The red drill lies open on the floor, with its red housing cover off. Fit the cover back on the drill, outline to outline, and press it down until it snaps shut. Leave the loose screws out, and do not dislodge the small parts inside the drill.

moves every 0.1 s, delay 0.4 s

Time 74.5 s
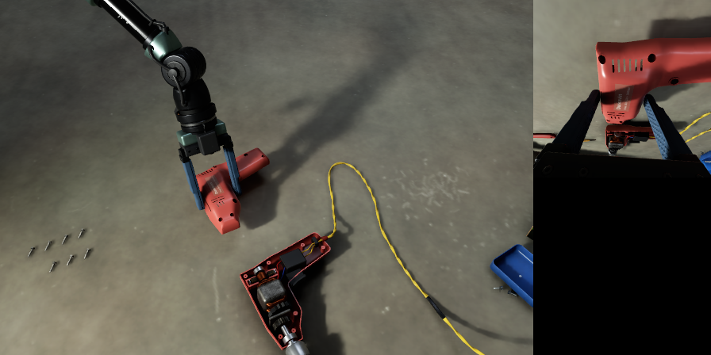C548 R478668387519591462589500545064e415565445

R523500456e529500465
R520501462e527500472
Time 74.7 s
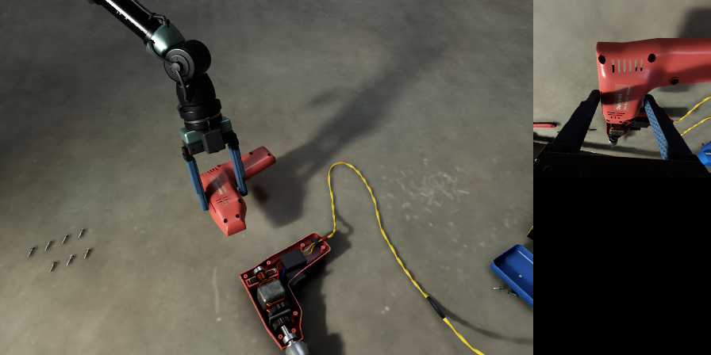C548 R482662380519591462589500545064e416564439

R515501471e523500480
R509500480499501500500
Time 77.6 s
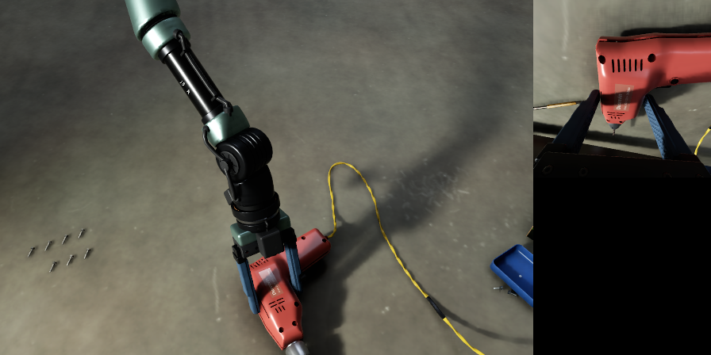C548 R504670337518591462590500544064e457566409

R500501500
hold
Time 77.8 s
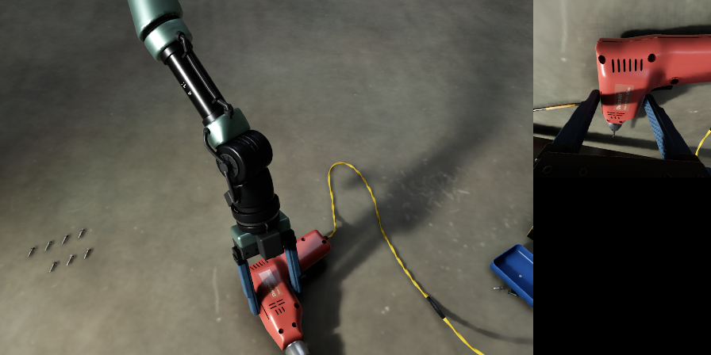C548 R504671337518591462590500544064e458567409

hold
R500500500
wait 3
R500500500500500500516
hold
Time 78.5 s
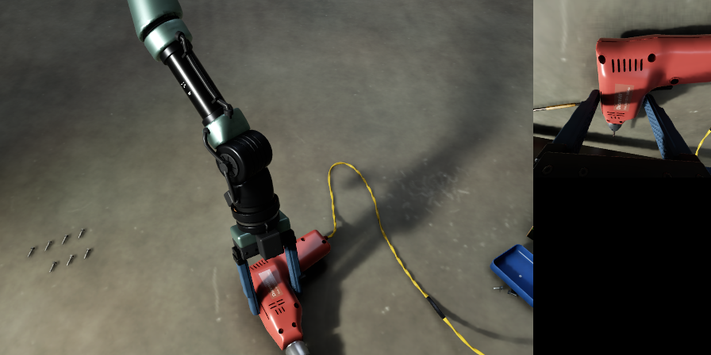C548 R504671337518591462590500544064e457567409

hold
hold
R500499500
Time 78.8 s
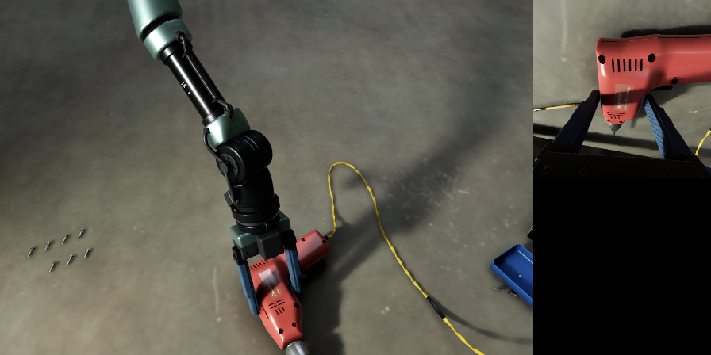C548 R504671337518591462590500544064e457567409

R500490500
R500478500
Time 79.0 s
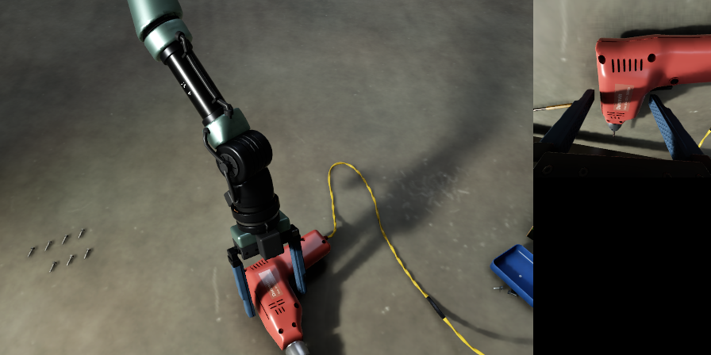C548 R504671337518591462590500544080e457567409

R499465501
R499455503e467483498
R497456505e470482498
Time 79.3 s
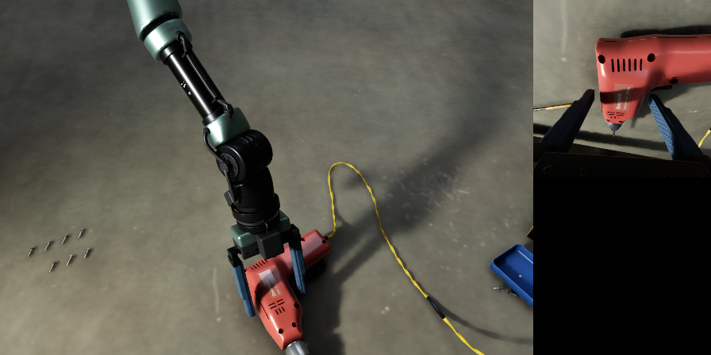C548 R504670337518591462590500544080e457567409

R497464506
R498479505
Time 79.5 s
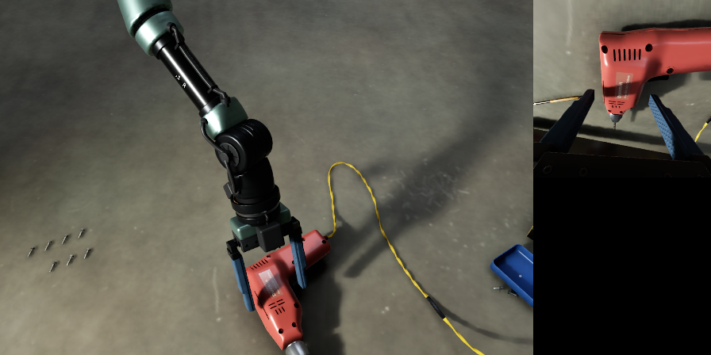C548 R504664337518591462590500544080e453565409

hold
R500500500
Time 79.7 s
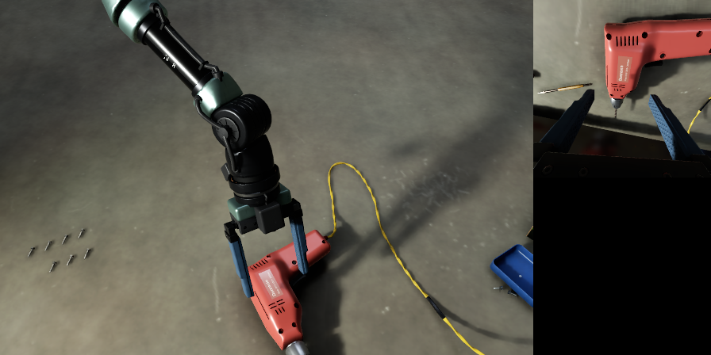C548 R503654338518591462590500544080e446562409

hold
hold
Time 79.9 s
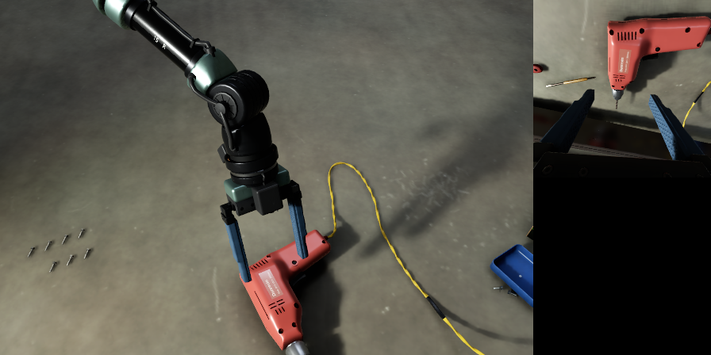C548 R503647339518591462590500544080e440558409

hold
hold
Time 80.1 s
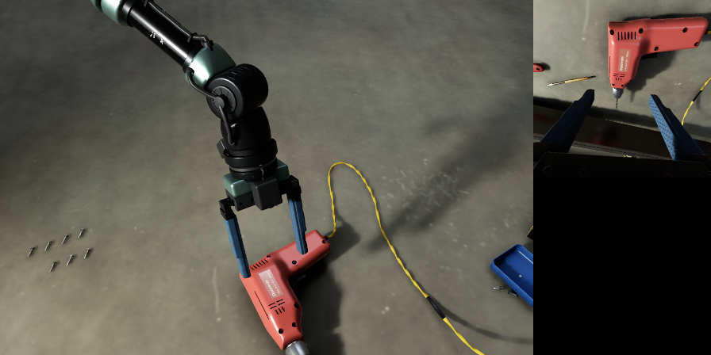C548 R503646339518591462590500544080e439558409

hold
hold
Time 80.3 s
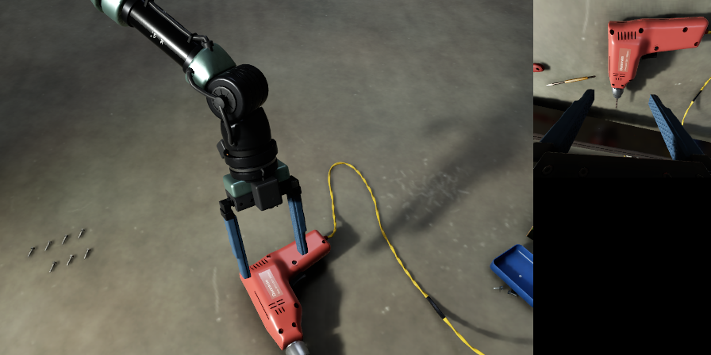C548 R503646339518591462590500544080e439558409

hold
hold
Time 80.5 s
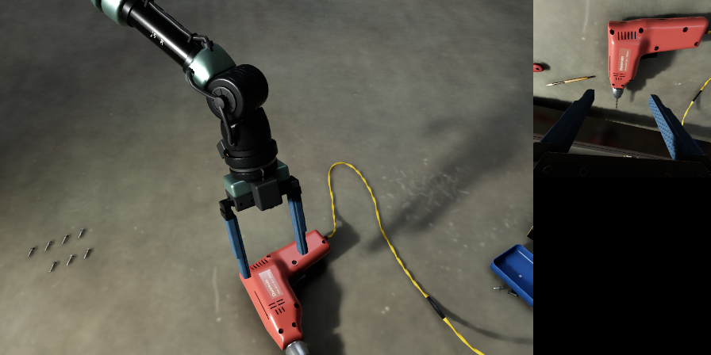C548 R503646339518591462590500544080e439558409

hold
hold
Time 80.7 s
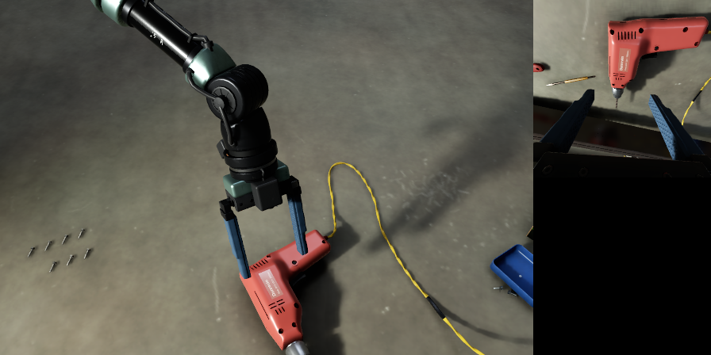C548 R503646339518591462590500544080e439558409

hold
hold
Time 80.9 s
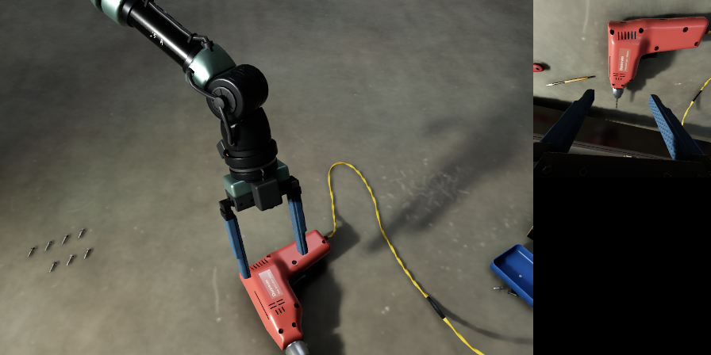C548 R503646339518591462590500544080e439558409

done
